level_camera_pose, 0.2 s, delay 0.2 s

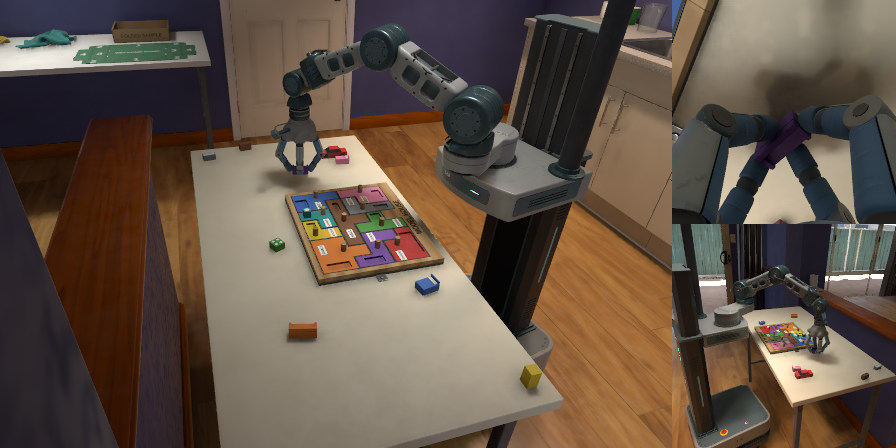R -93 679 1324, -1 100 0, -6 0 100, 17, tips 0 -20 157, 30 0 157, 0 16 157, -31 0 157. Base. Camera 729, 1 56 83, 100 -3 0
R477670581499600500494500600017t500500500i500500500m500500500r500500500 B500500500

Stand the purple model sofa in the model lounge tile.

R484658566500600500492500600002t500508496i487500496m500486492r514500495
